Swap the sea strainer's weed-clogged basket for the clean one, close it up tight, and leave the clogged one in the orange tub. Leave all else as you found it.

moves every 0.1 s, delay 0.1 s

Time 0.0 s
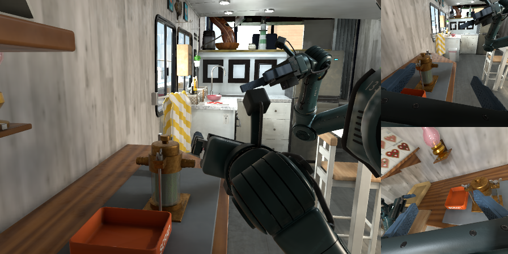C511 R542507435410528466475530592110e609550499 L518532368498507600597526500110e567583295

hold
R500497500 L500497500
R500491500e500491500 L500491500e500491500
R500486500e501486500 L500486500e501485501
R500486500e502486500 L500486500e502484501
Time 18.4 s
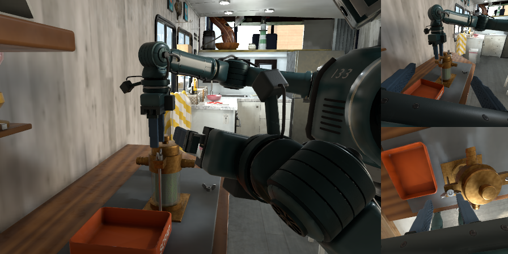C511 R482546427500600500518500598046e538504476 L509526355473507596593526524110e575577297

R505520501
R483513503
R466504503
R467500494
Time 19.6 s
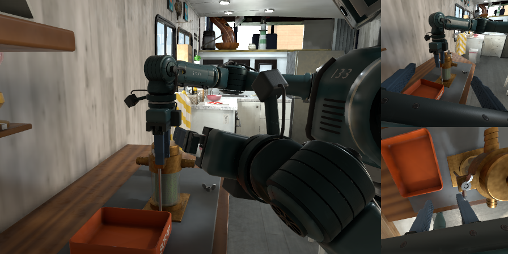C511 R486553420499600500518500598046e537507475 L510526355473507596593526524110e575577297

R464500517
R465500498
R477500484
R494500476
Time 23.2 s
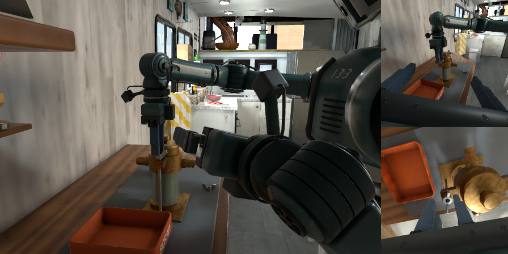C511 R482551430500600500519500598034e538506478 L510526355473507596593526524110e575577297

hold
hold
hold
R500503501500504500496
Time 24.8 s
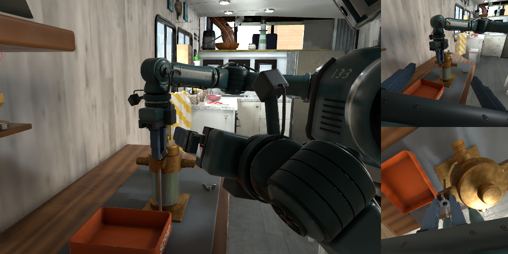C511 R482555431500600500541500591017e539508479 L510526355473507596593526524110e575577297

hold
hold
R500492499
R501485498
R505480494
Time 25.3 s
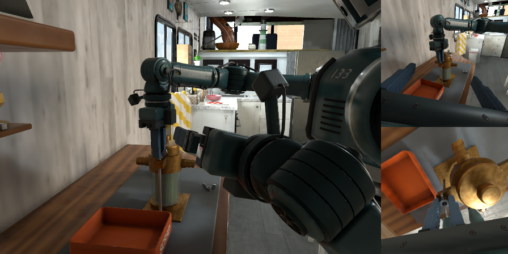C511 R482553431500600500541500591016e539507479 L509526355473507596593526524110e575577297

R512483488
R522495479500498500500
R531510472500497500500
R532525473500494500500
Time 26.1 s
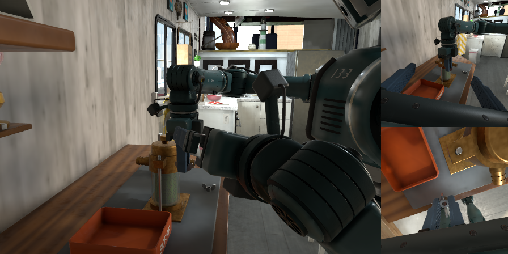C511 R499561414500600500529500596016e538511478 L509526355473507596593526524110e575577297

R517546488500493500500
R510546493
R505543497
R502537499
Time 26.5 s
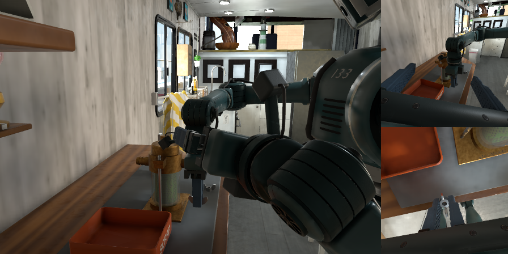C511 R506580409500600500519500598016e538521477 L510526355473507596593526524110e575577297

R501531500
R500524500
R500517500
R500511500
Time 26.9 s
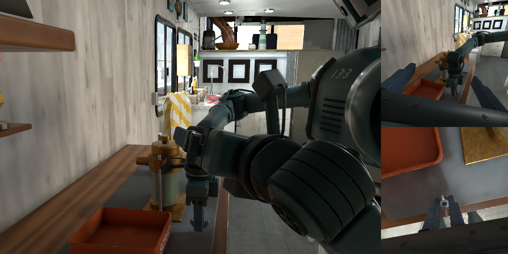C511 R507594409500600500519500598016e539528475 L510526355473507596593526524110e575577297

R500508500500500500513
R500505500
hold
hold
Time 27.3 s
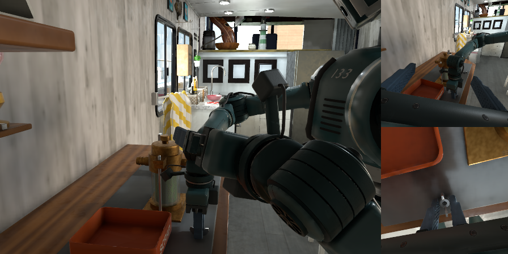C511 R507598409500600500519500598025e539530475 L510526355473507596593526524110e575577297

hold
hold
R500485500
R500470500
R499457500
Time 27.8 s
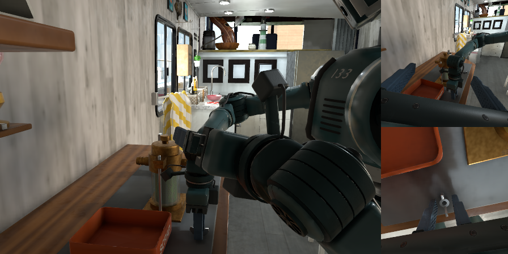C511 R507596409500600500519500598029e539529475 L509526355473507596593526524110e575577297

R500451501
R500448501
R500449501
R499449504
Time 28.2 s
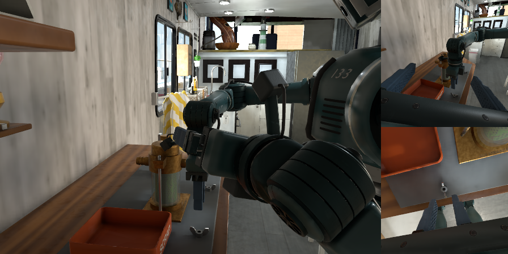C511 R507576409500600500519500598029e538519477 L510526355473507596593526524110e575577297

R497450509500500500503
R495456515500498504500
R493464520500497508500
R492471524501496513500
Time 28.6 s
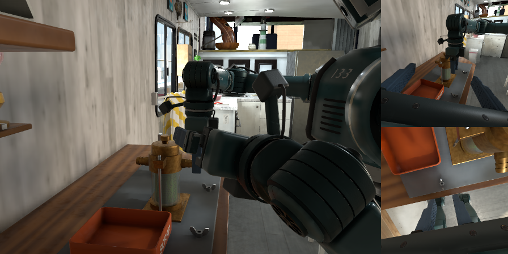C511 R506555412497600500518501598032e539508480 L509526355473507596593526524110e575577297

R490475526501495516504
R489478529501494517500
R488480531501495517503
R488482533501495517500
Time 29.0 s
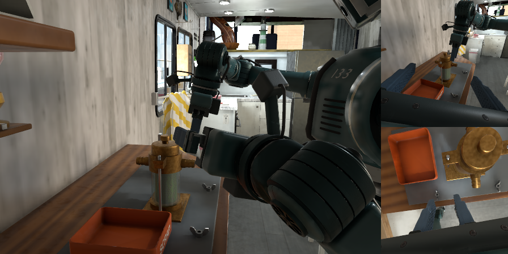C511 R502543424476597501511502599036e545502491 L510526355473507596593526524110e575577297

R488482534501495517503
R488483534501494517500
R488485532501494517500
R488493526501496514500
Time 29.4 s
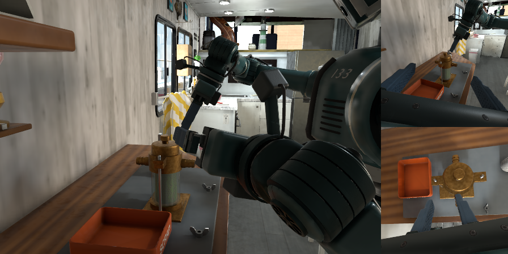C511 R498536438452588500502501600042e556501505 L510526355473507596593526524110e575577297

R487502520500497511500
R486512511500498506500
R488518505
R493513501
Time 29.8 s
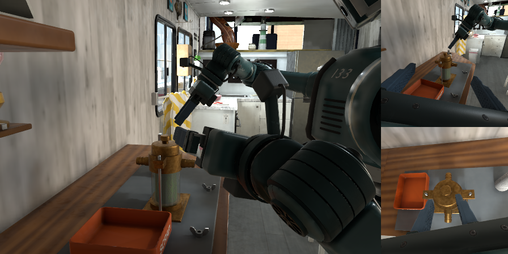C511 R493536447438579498497500600042e564505512 L510526355473507596593526524110e575577297

R497505500
hold
hold
R494508499500500500497
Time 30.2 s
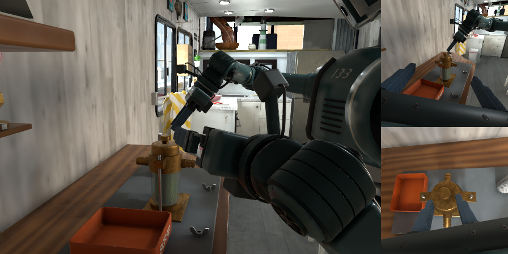C511 R491539448438579498497500600042e563507512 L510526355473507596593526524110e575577297

R488515498
R486517498500500500496
R487514499
R490511500
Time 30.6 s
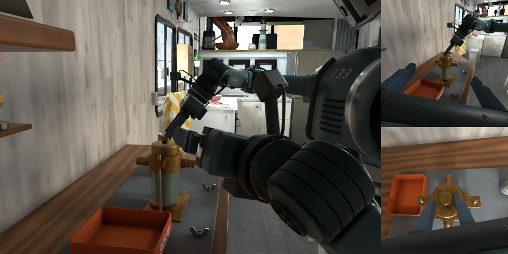C511 R486545447438579498497500600038e561510510 L509526355473507596593526524110e575577297

R493509500
R497505500
R499502500
hold
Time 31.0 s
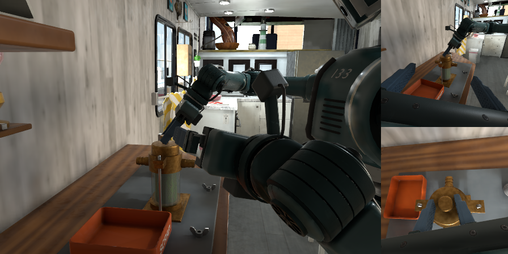C511 R484548447438579498497500600038e560512509 L509526355473507596593526524110e575577297

R500500500500500500462
hold
hold
hold
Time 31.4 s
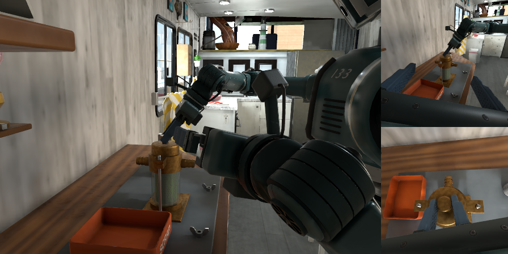C511 R483548447438579498497500600027e560512509 L510526355473507596593526524110e575577297

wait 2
R500491499
R500482499
R500471499
R501467502e502482500
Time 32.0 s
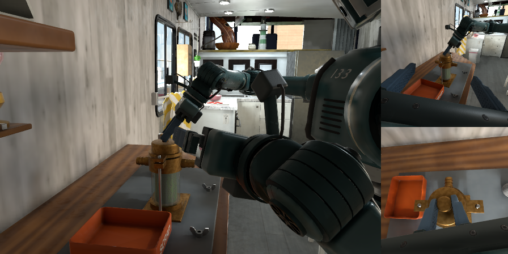C511 R483545447439579499497500600027e560510509 L509526355473507596593526524110e575578297

R506471518500503501500
R511479537500507501500
R516490548500509501500
R517497551500509500500
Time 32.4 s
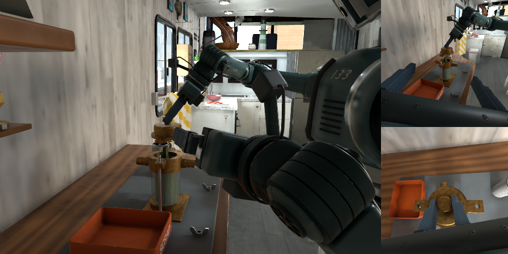C511 R486534454438579501502500600027e565505513 L509526355473507596593526524110e575578297

R517501552500509500500
R516500551500509500500
R517501550500510500500e537502517
R517505550500510500500e538502515
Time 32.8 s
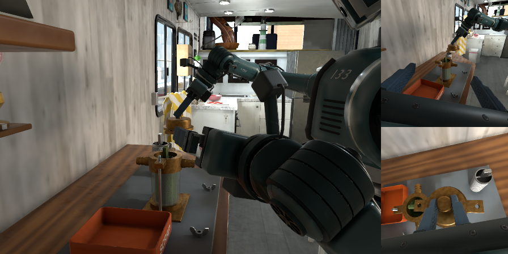C511 R494534476439579509515500599027e580508522 L509526355473507596593526524110e575578297

R514518541500508501500
R510533530500505500500
R506544515
R503549505
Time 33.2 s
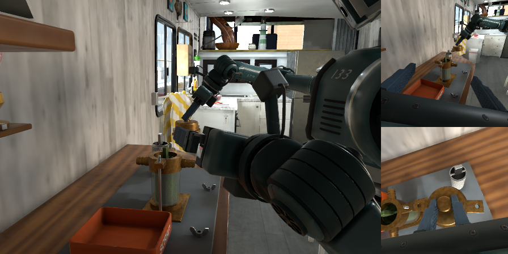C511 R500542494440578516526501596027e594511526 L510526355473507596593526524110e575578297

R502551500
R501551499
R501548499e497513498
R501544498e496511498
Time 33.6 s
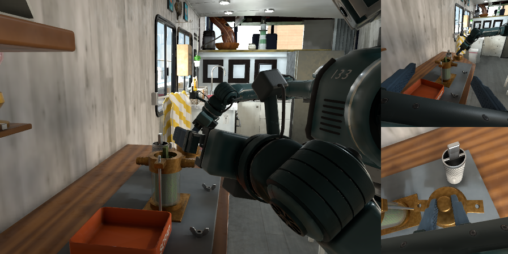C511 R500564496440579516527500596027e596518527 L509526355473507596593526524110e575578297

R501536498
R501531499
R501522499
R501516499
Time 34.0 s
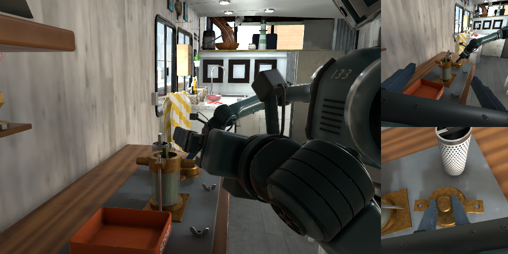C511 R500582495440579516526500596027e595523526 L509526355473507596593526524110e575578297

R500510499
R500508500500501501517
hold
R502502500
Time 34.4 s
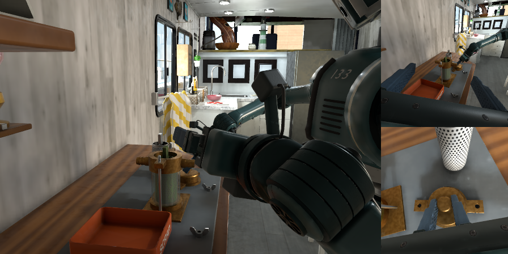C511 R500587495440578516527500596031e594525525 L509526355473507596593526524110e575578297

hold
hold
hold
R507489498
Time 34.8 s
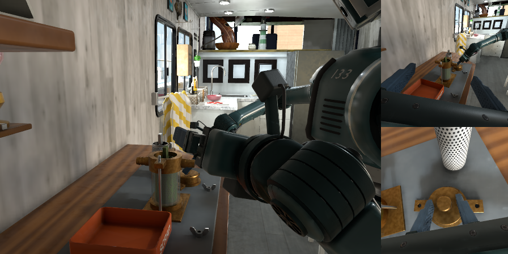C511 R500588495440578517527500596044e594526525 L510526355473507596593526524110e575578297

R512476497
R514464497
R513458497
R507454498e508483503
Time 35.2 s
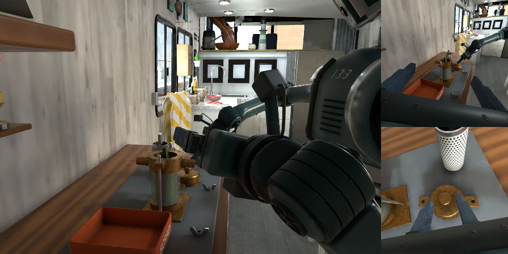C511 R505579494440578517527500596044e598523527 L510526355473507596593526524110e575578297

R502452499e503481502
R499451497
R498454492
R494459480501499500500
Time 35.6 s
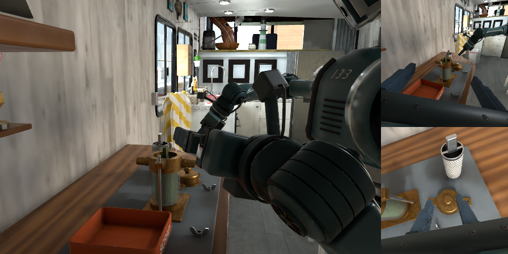C511 R506559493440578517527501596044e601516527 L510526355473507596593526524110e575578297

R492468470501498500500
R489479460500497501500
R488490455500497501500
R488497453500498501500e457496483
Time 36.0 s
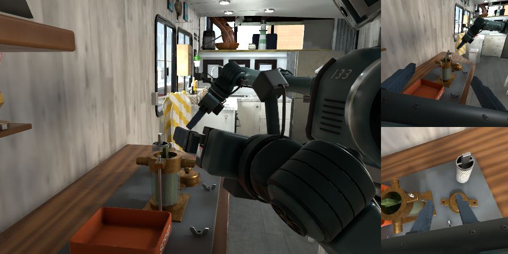C511 R503545481439578515525500597044e589512525 L510526355473507596593526525110e575578297

R488498452500498502500e457494479 Le500500500
R488500452501497502500
R488500454501497501500
R488500459500498501500
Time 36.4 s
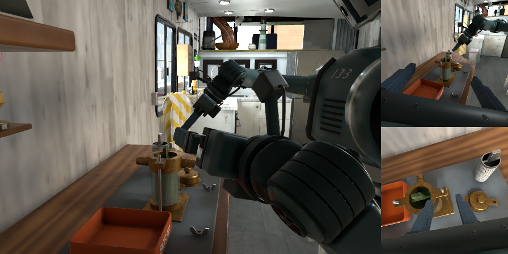C511 R497544461437576514521500598044e571510517 L510526355473507596593526524110e575578297

R489503466500498501500
R489510478
R490514489
R494510497
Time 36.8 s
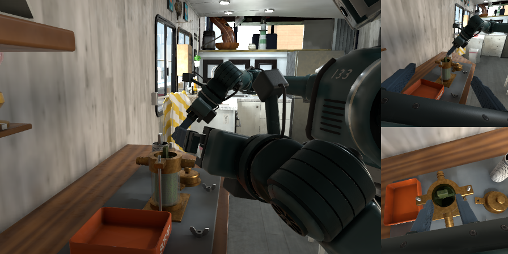C511 R492546447436576512518499598044e558511508 L510526355473507596593526524110e575578297

R498504499
hold
hold
R494507501500499500495
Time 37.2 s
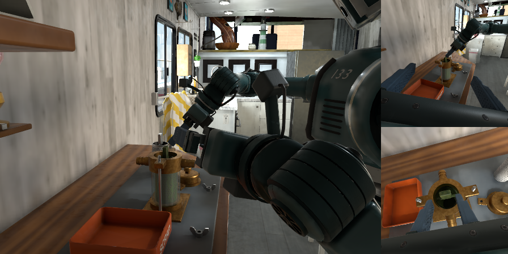C511 R490548446436576512518500598044e557512507 L510526355473507596593526524110e575578297

R488514503500500500492
R487517503
R489513502e498504498
R491511502e499502499
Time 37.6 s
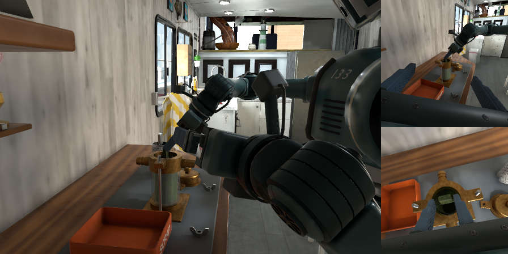C511 R486554447436576512518500598036e557515506 L509526355473507596593526524110e575578297

R493508501
R496505501
R499502500
hold
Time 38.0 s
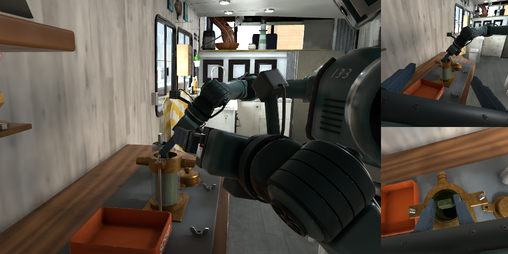C511 R483556448436576512518500598036e556516506 L509526355473507596593526524110e575577297

R501500500500500500464
hold
hold
hold
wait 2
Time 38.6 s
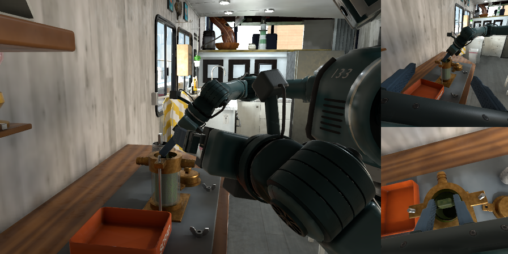C511 R484557448436576512518500598030e556516506 L510526355473507596593526524110e575577297

hold
hold
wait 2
R500492500
R499484500
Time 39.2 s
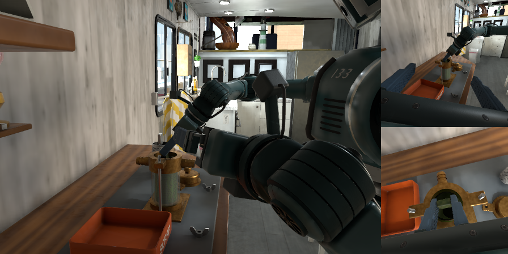C511 R484556448436576512518500598025e556516506 L510526355473507596593526524110e575577297

R499475500
R500468500
R500459500
R500452500
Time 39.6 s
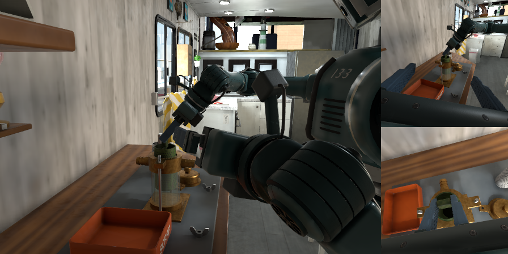C511 R484545448436576512518500598025e556511506 L509526355473507596593526524110e575577297

R500449500e500473496
R499448499e500472495
R498449498e499475493
R497450494500499501500e497475489
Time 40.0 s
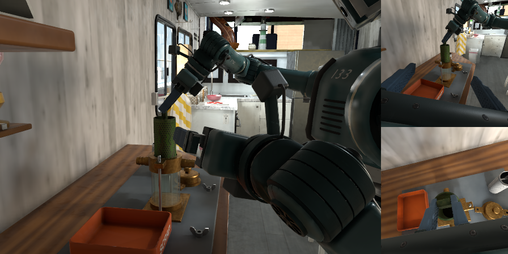C511 R483523447436576512518500598025e556501504 L510526355473507596593526524110e575578297

R492459482500495501500
R486471470500491500500
R481486459500487500500
R479497453500485501500
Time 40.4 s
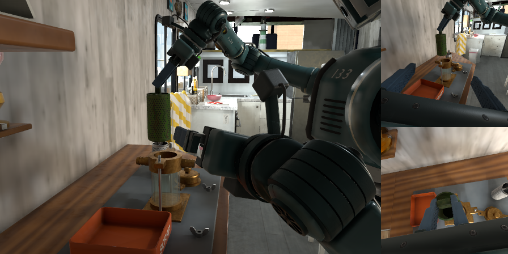C511 R479508439435576506509500600025e552492497 L510526355473507596593526524110e575578297

R479503451499485501500
R479505451499485500500
R479506450500485500500
R480509451500485501500
